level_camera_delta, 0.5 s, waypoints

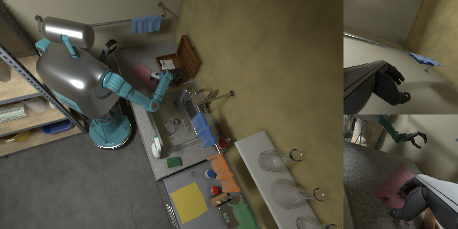R 33 1260 863, -4 100 3, -74 -6 67, 40, tips 15 19 124, 21 75 125, 4 75 126. L -308 1118 1098, 66 3 75, -1 100 -3, 33, tips 15 -23 124, 21 -71 125, 4 -71 125. Base. Camera 1278, 14 91 40, 99 -15 0

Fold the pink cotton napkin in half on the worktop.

R500505500500500500477t502519496i499487497m500493498 L500500500500500500499t500500500i500501500m500500500
